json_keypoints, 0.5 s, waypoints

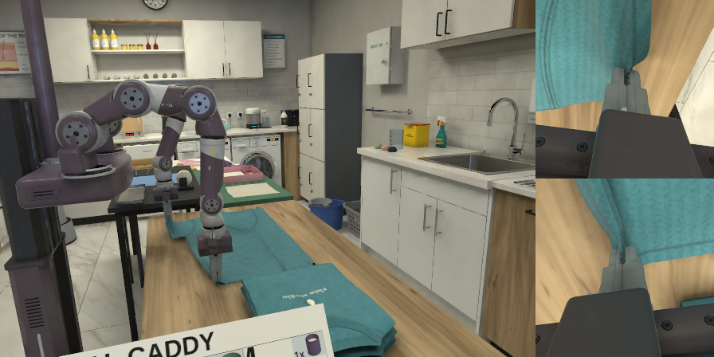R 371 -228 830, 0 0 -100, 100 1 0, 3. L 251 283 865, 1 0 -100, -100 0 -1, 4. Base. Camera 251 -1245 1346, 26 94 -22, 96 -28 -4
{"right": {"points": [371.2, -227.8, 949.7, 359.2, -227.8, 829.7, 382.6, -227.5, 829.7]}, "left": {"points": [249.6, 282.2, 985.0, 239.5, 282.5, 864.9, 263.1, 282.5, 865.2]}, "base": [0.0, 0.0, 0.000]}

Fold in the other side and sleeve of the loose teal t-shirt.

{"right": {"points": [381.6, -228.0, 962.1, 370.3, -228.1, 842.1, 392.1, -227.9, 842.1]}, "left": {"points": [286.9, 281.7, 1028.4, 277.1, 281.7, 908.3, 299.5, 281.7, 908.6]}, "base": [-0.1, 0.0, 0.000]}
